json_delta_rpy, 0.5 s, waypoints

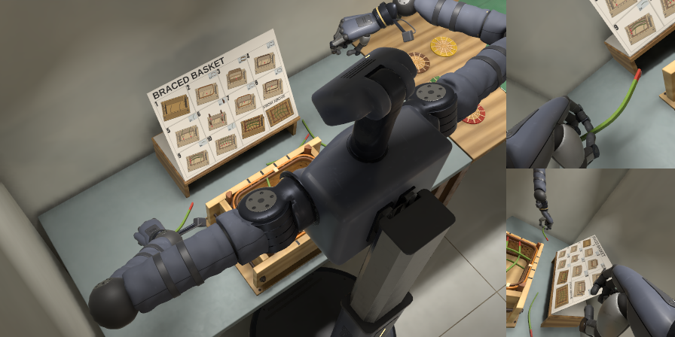R 439 -316 1141, 13 28 -95, 40 86 31, 9, tips 17 30 106, 18 64 108, 6 43 74, -10 40 66, -22 39 59. L 356 368 907, 1 3 -100, -100 -1 -1, 0, tips 17 -37 106, 19 -53 108, 6 -45 63, -10 -42 56, -21 -38 54. Base. Camera -335 554 2410, 42 -30 -86, -59 -81 0

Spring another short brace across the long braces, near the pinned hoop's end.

{"right": {"position": {"x": 0.1, "y": 0.0, "z": 0.0}, "index": {"index_x": 0.6, "index_y": 0.6, "index_z": -0.2}, "middle": {"middle_x": -0.3, "middle_y": 0.4, "middle_z": 0.1}, "ring": {"ring_x": 0.0, "ring_y": 0.0, "ring_z": 0.2}, "little": {"little_x": 0.5, "little_y": 0.3, "little_z": -0.9}}, "left": {"position": {"x": -27.3, "y": -84.4, "z": 42.0}, "rotation": {"roll": 0.6, "pitch": -0.4, "yaw": -30.8}, "thumb": {"thumb_x": 3.2, "thumb_y": -18.0, "thumb_z": -11.5}, "index": {"index_x": 4.0, "index_y": 16.7, "index_z": -12.3}, "middle": {"middle_x": 0.0, "middle_y": -0.1, "middle_z": 0.1}, "ring": {"ring_x": -0.1, "ring_y": -0.2, "ring_z": -0.5}, "little": {"little_x": 0.5, "little_y": 0.0, "little_z": 0.3}}, "base": {"forward": -0.1, "left": 0.0, "turn_left": 0.0}}
